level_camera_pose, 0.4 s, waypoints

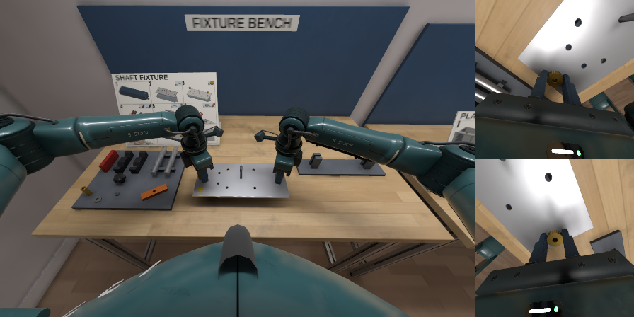R 137 435 342, 0 100 0, 31 0 95, 28. L -117 434 345, 0 100 0, 53 0 -85, 29. Base. Head 0 46. Camera 493, 0 72 70, 100 0 0
R534609336500600500531500595028 L471609336500600500553500415029 B500500500 E500500

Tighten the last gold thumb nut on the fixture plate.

R535609335500600500594500534000 L471609336500600501465501407000
